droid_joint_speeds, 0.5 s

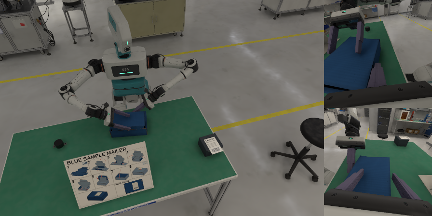R joints 83 38 -82 84 -51 58 -57, 521 -6 103, -3 82 -57, 100 1 -4, 106. L joints 111 56 -127 127 -57 15 -40, 392 30 55, 16 -81 -56, -98 -20 0, 0. Torso joints 256. Base. Camera 1448 127 1182, -69 8 -72, 12 99 -1

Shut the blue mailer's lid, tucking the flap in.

[-0.05, -0.11, 0.05, -0.17, -0.05, 0.06, -0.38, 0.17, 0.00, 0.00, 0.00, 0.00, 0.00, 0.00, 0.00, 1.00, 0.000, 0.000, 0.000, 0.000]
